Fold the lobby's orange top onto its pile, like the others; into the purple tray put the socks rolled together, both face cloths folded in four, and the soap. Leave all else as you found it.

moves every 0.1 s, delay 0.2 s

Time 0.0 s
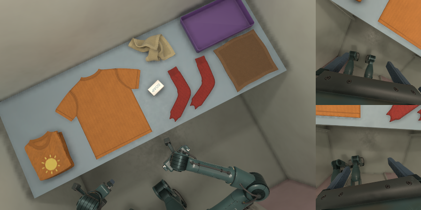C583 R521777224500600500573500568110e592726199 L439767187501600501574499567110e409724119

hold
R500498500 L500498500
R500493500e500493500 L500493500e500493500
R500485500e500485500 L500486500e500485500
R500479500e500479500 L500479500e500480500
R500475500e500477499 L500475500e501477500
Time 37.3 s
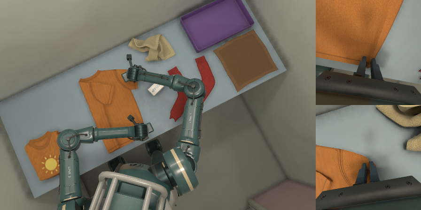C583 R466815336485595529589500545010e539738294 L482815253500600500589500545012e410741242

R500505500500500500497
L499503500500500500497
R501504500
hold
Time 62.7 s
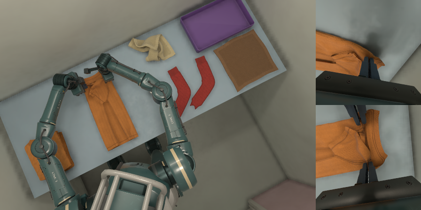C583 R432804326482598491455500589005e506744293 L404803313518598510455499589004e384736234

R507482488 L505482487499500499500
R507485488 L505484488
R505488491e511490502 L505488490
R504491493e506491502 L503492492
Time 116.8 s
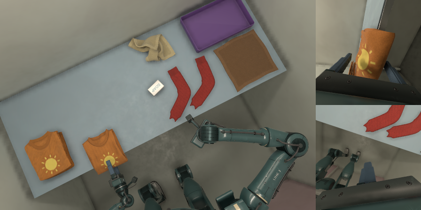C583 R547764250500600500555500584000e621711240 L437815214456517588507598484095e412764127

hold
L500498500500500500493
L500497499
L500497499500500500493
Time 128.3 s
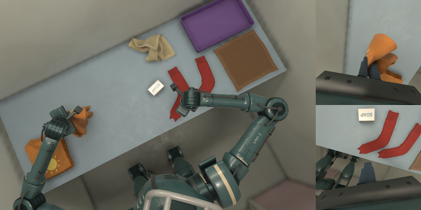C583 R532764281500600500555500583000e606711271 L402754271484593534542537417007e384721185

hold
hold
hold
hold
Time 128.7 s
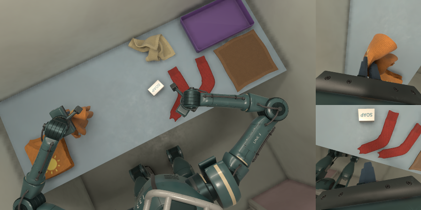C583 R532764282500600500555500583000e606711271 L402754271484593534542537417007e384721185

hold
hold
hold
L493499501
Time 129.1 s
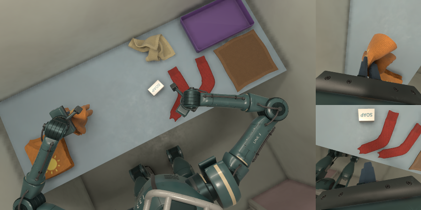C583 R532764282500600500555500583000e606711271 L402754271484593534542537417007e384721185

L485498503
L476496504
L471496505
L469496504
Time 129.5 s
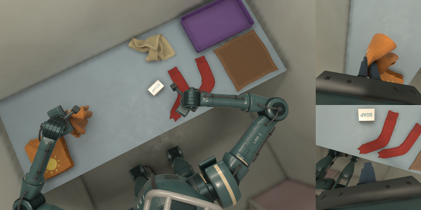C583 R532764282500600500555500583000e606711271 L398753272484593534542537417007e383721184

L469497503
L469497502
L469497502
L469498501
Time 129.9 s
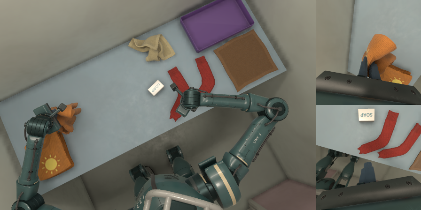C583 R532764282500600500555500583000e606711271 L384752274484593533542537417007e383720183

L470499499
L470500498
L470500497
L470500496
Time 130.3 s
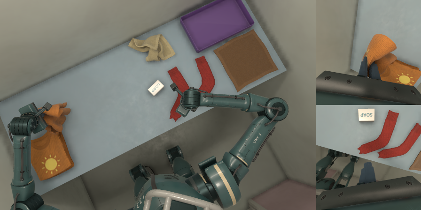C583 R532764282500600500555500583000e606711271 L371751274484593534542537417007e383719182

L470500496
L470501495
L470502495
L469502494
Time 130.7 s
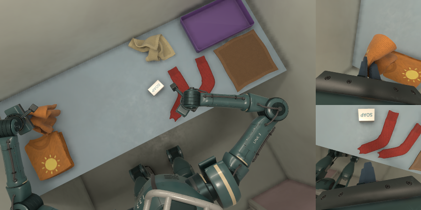C583 R532764282500600500555500583000e606711271 L358751272484593534542537417007e383719183

L470503493e500494503
L472503493
L475502493500499501500
L482502495
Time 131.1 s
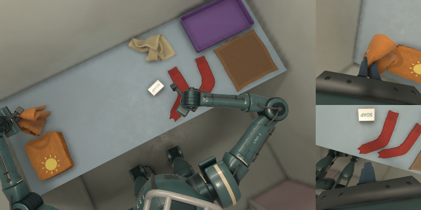C583 R532764282500600500555500583000e606712271 L345753269484593534542537417007e383717184

L487501496
L493500497
hold
hold
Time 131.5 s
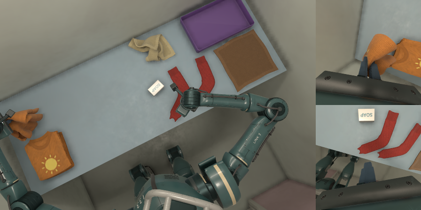C583 R532764282500600500555500583000e606712271 L337754267483593534542537417007e384717185

hold
hold
hold
hold
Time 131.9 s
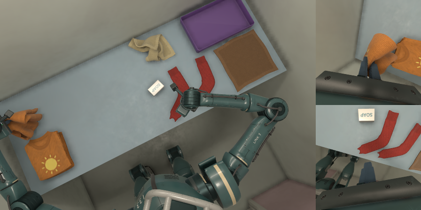C583 R532764282500600500555500583000e606712271 L337754267483593534542538417007e384717185

hold
hold
L500500500
hold
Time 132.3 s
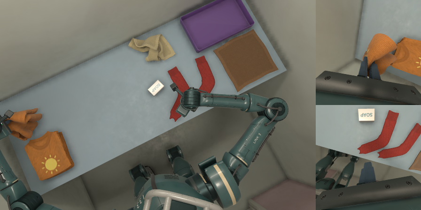C583 R532764282500600500555500583000e606712271 L337754267483593534542538417007e384717185

hold
hold
hold
hold
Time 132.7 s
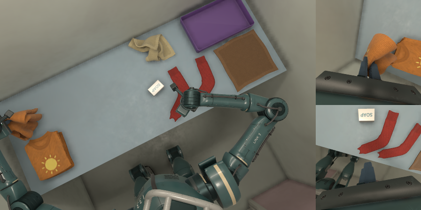C583 R532764282500600500555500583000e606712271 L337754267483593534542538417007e384717185

hold
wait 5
L499506503501500501500
L498513505503500501500
L499519505505501502500
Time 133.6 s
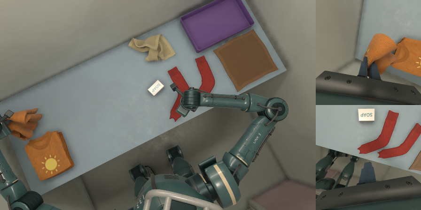C583 R532764282500600500555500583000e606712271 L337755267482592534542538418007e384718185

L499522504506501503500
L500522502506500503500
L501520498506500503500
L504519493506500503500
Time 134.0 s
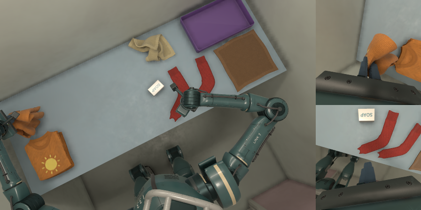C583 R532764282500600500555500583000e606712271 L336763269479589541540546421007e382723180

L506519487506500503500
L508517483506500503500
L510516481506500503500
L510514481506500502500
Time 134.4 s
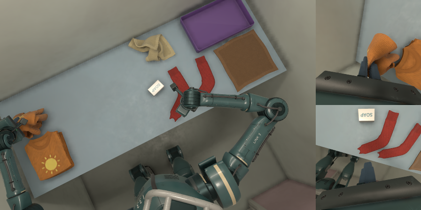C583 R532764282500600500555500583000e606712271 L338771264475583549537555425007e380728168

L509513482505500502500
L509512482505500502500
L510511482505500502500
L510510481505500502500
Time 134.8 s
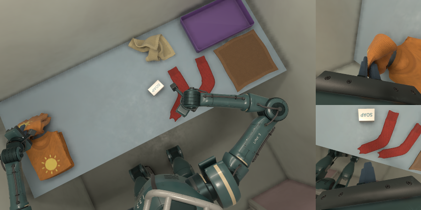C583 R532764282500600500555500583000e606712271 L343777256471578556535563430006e380729154

L510510480505501502500
L510509480505501502500
L510508480505500502500
L510506481504500502500
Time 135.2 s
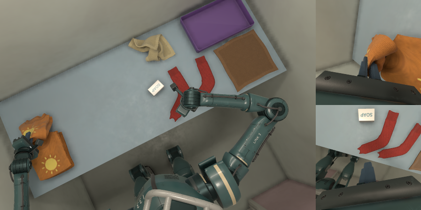C583 R532764282500600500555500583000e606712271 L347781248469573562532569435006e381726142

L509505483504500502500
L507503486503500501500
L505502490502500501500
L503501495
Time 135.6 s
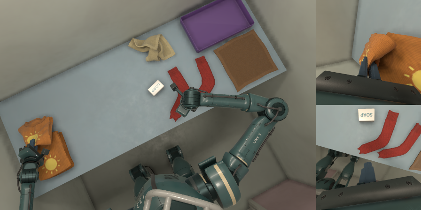C583 R532764282500600500555500583000e606712271 L351783241467568566531573439006e383723134

hold
hold
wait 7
L502502495501500501500
L504504490502500501500
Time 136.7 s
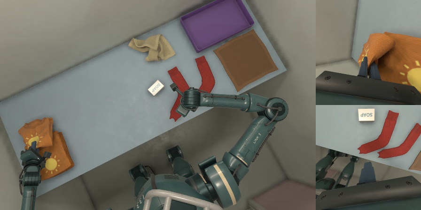C583 R532764282500600500555500583000e606712271 L351784239467567566530574440006e383722133

L507506485503500501500
L508507482503500501500
L509508481503500501500
L510508481503500502500
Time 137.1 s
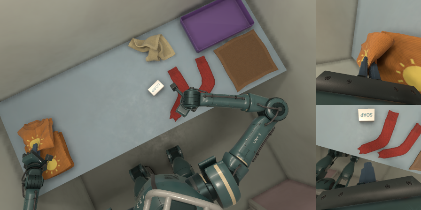C583 R532764282500600500555500583000e606712271 L353786235466565568529576442006e384719129

L510508480503500502500
L510507481503500501500
L510507481503500501500
L510507481503500501500
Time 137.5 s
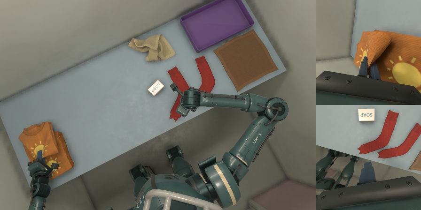C583 R532764282500600500555500583000e606712271 L358789226464561571527579445006e386714124

L509507481503499501500
L509506481503500501500
L510506482503500501500
L509505484502500501500
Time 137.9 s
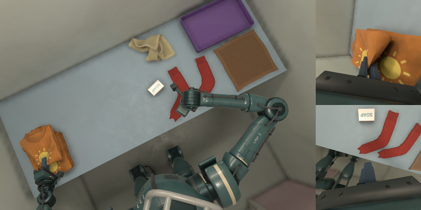C583 R532764282500600500555500583000e606712271 L362793218463557573526582449006e388711121

L506504488502500501500
L504502492
L502501496
L501501498
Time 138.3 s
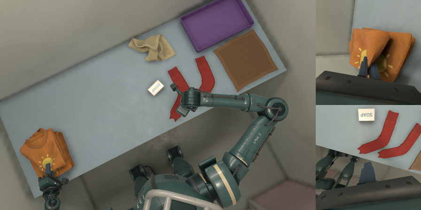C583 R532764282500600500555500583000e606712271 L365795212462555575525584451006e389710119

hold
hold
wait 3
L500499500
L500494500501500501500
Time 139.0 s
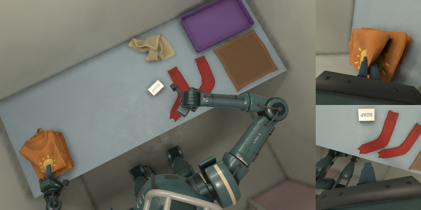C583 R532764282500600500555500583000e606712271 L365795211462555575525584451006e389709119

L499488500502500501500
L497483501503500501500
L496480502503500502500
L495479502504500502500
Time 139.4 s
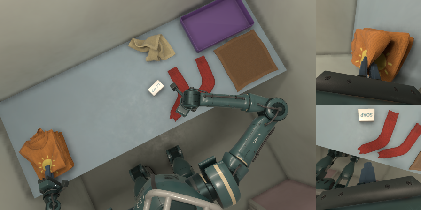C583 R532764282500600500555500583000e606712271 L365790211462552576524585453006e391707117

L493480502504500502500
L491482502503500502500
L489483503503500502500
L486485503
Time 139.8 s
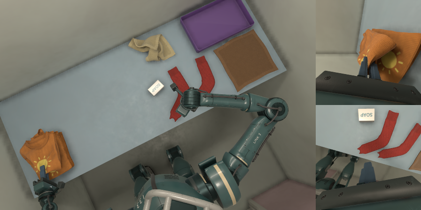C583 R532764282500600500555500583000e606712271 L362782212460547579521588458006e393704114

L483486503502500501500
L482488502503500501500
L483491502503500501500
L486493502
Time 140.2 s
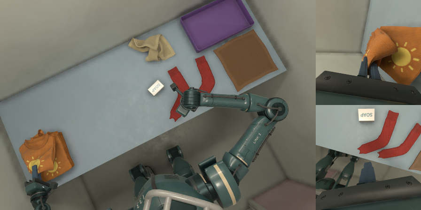C583 R532764282500600500555500583000e606712271 L355776213460544580520590461006e394704113

L489495502501500501500
hold
hold
L500500500
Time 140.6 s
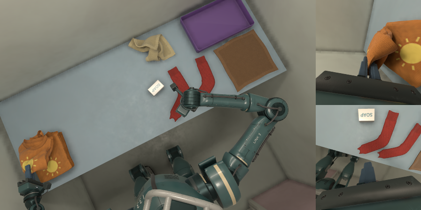C583 R532764282500600500555500583000e606712271 L350774214459542581519591462006e394705113

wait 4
L498497503498499499500
L496495506495499498500
L496493509494500497500
L496491509493500497500
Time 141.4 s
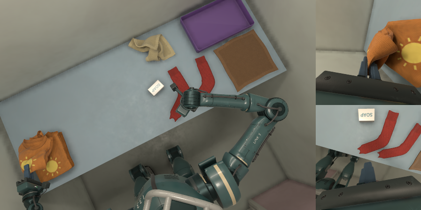C583 R532764281500600500555500583000e606712271 L350773215459546579520589459006e393703114

L496491509493500496500e494479518
L497491511493500496500e494477521
L496490511493500496500e495474525
L497490511492500496500
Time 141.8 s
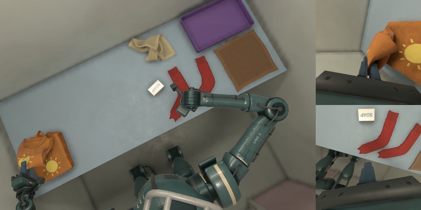C583 R532764281500600500555500583000e606711271 L348769219462556574525583450006e391694122

L497488513492500496500
L498488515491500495500
L499488515490500495500
L499487515490499495500
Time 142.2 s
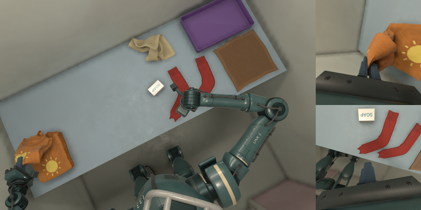C583 R532764281500600500555500583000e606711271 L347764225466567566530574440006e391678138

L499486514490499495500
L500485515490500495500
L502484518491501495500e520480544
L505484519491501495500e512490526
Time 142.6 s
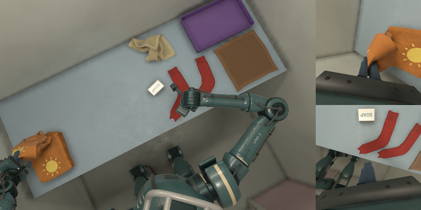C583 R532764282500600500555500583000e606711271 L347759231472579555536562430006e398663161

L505486516491500495500e505497512
L505487514491499495500e501500507
L508489514491499495500e499502507
L511491514491499496500e499503507
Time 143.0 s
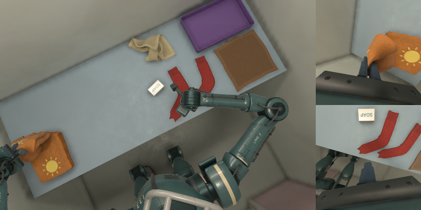C583 R532764281500600500555500583000e606711271 L349753239479587544539549422006e402661169

L514494512492499497500e499503507
L517497511494500497500e499502505
L522500512496500497500e499501504
L526502514498500498500e500501503
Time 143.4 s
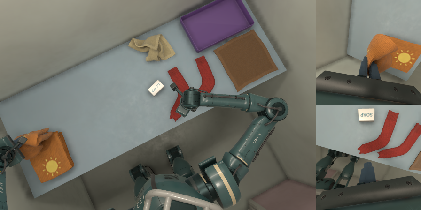C583 R532764282500600500555500583000e606711271 L356750244483593533542537417006e401661172

L530502515498500499500e500501503
L531502515498500499500e499502504
L531502516498500498500e499503506
L530503515498500498500e498505507
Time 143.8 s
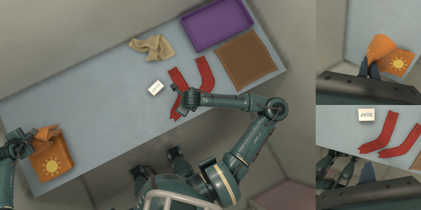C583 R532764282500600500555500583000e606711271 L368751251485594530543534416006e401662174

L530503514e498505506
L529504513e498505506
L529506512e497505507
L527507510e497506507
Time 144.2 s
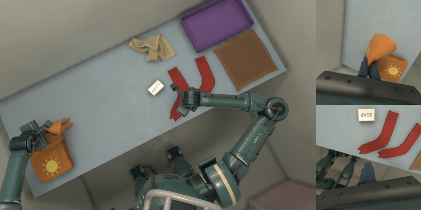C583 R532764282500600500555500583000e606712271 L381752257486595528543531415006e401664177

L526508508e497506507
L522507507e497506507
L517505505e498505506
L511504503e498504504
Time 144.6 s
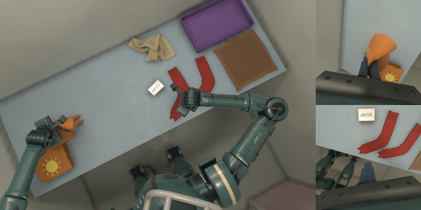C583 R532764282500600500555500583000e606711271 L392755261486595528543531416006e400666180

L506502501e499503502
Le499501500
hold
hold
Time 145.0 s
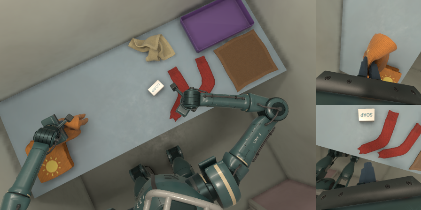C583 R532764282500600500555500583000e606711271 L395756261486595528543531415006e399667181

L500500500499500500500
hold
hold
hold
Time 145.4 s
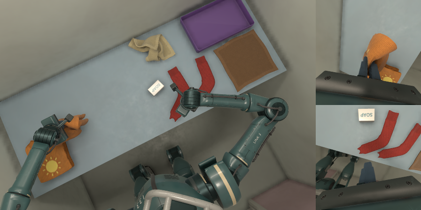C583 R532764282500600500555500583000e606711271 L395756261486595527543531415006e399667181

hold
hold
hold
hold
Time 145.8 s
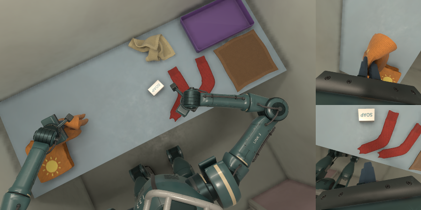C583 R532764282500600500555500583000e606711271 L395756261486595527543531415006e399667181

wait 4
L506495494499500500500e497501492
L513490486498500499500e494501484
L519486478497500499500e491502477
L522485473497500498500e489504474
L522488470496500498500e490505473
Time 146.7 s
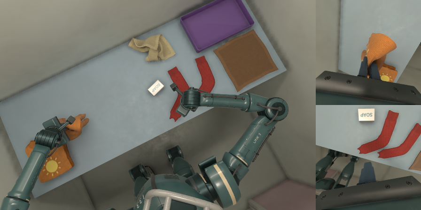C583 R532764282500600500555500583000e606711271 L400753256487596525543528414006e397667175

L521492468496500498500e495502476
L520496466496501498500e498499476
L518498465496500498500e498499476
L515500466496500498500
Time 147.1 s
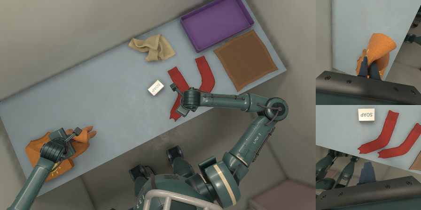C583 R532764282500600500555500583000e606712271 L409749242489597521543523413006e394668164

L513500469496500498500
L510500476497500498500
L507500483498500499500
L503500491
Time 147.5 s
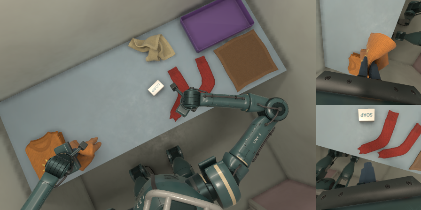C583 R532764281500600500555500583000e606711271 L414748229492598516544518412006e394669154

L501500497
hold
L500500500
hold
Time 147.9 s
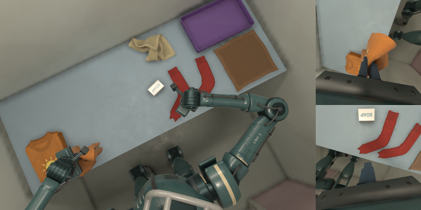C583 R532764282500600500555500583000e606711271 L415749227492598515544517412006e394669153

hold
hold
hold
hold
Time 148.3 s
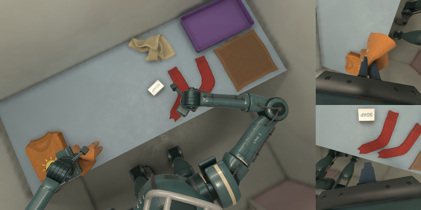C583 R532764282500600500555500583000e606711271 L415749227492598515544517412006e394669153

hold
hold
hold
hold
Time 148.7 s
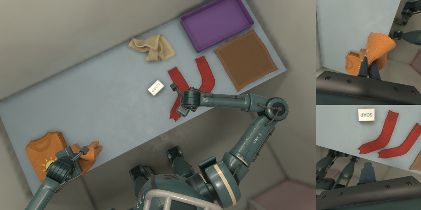C583 R532764282500600500555500583000e606711271 L415749227492598515544517412006e394669153

hold
hold
hold
hold
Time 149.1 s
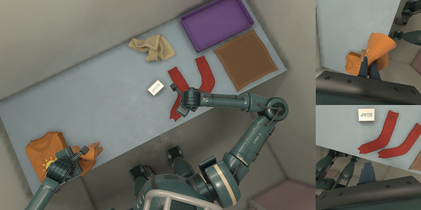C583 R532764282500600500555500583000e606711271 L415749227492598515544517412006e394669153

hold
hold
hold
hold
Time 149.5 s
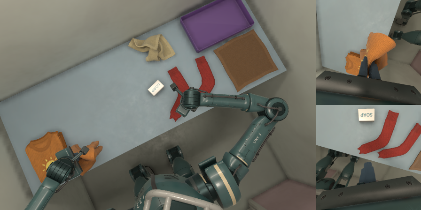C583 R532764282500600500555500583000e606711271 L415749227492598515544517412006e394669153

hold
hold
hold
hold
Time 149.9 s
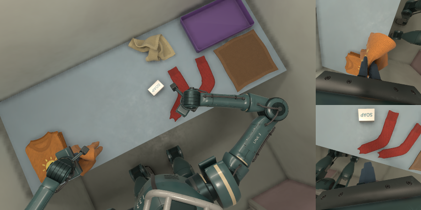C583 R532764282500600500555500583000e606711271 L415749227492598515544517412006e394669153

hold
hold
hold
hold
